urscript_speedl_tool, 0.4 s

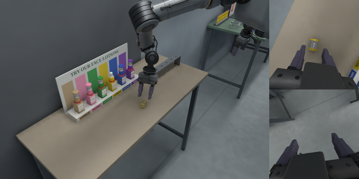R 697 678 1322, -2 98 20, 79 -11 61, 94. L 52 731 908, -16 92 -36, -91 0 41, 47. Base. Camera 1611, 0 60 80, 100 0 0

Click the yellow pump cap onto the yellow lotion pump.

speedl(in_tool([0.000, 0.000, 0.000, 0.00, 0.00, 0.00]), a=5) # right
rq_move(0) # right
speedl(in_tool([0.000, -0.002, 0.004, 0.00, 0.00, 0.01]), a=5) # left
rq_move(127) # left
set_base([0.000, 0.000, 0.000])
